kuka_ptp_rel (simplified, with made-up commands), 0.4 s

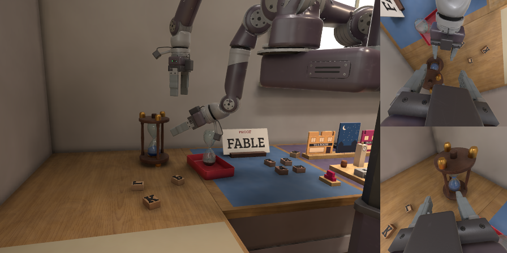R joints -47 72 18 83 14 -53 -2, 475 198 164, 71 49 -50, 56 -83 0, 60. L joints 1 26 31 87 0 36 -150, 472 196 307, 0 0 -100, -52 86 0, 80. Torso joints 907. Base. Camera -255 704 365, 77 -60 -21, -61 -79 3

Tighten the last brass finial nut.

END
